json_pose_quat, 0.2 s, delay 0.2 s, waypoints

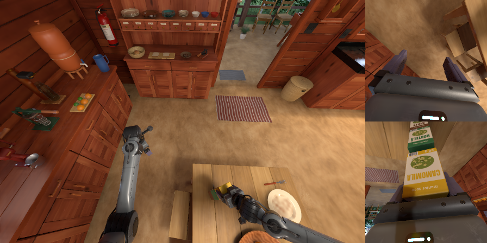R 237 -263 326, 44 8 -89, -17 98 0, 78. L 561 156 395, 3 -5 -100, -89 -45 0, 94. Base. Camera 229 -15 1131, 54 -11 -83, -21 -98 0
{"right": {"position": [0.237, -0.263, 0.326], "rotation": [0.229, -0.085, 0.970, 0.019], "gripper": 0.078}, "left": {"position": [0.561, 0.156, 0.395], "rotation": [0.014, 0.852, -0.523, 0.025], "gripper": 0.094}, "base": [0.000, 0.000, 0.000]}

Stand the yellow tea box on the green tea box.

{"right": {"position": [0.237, -0.264, 0.322], "gripper": 0.073}, "left": {"position": [0.561, 0.156, 0.396]}}
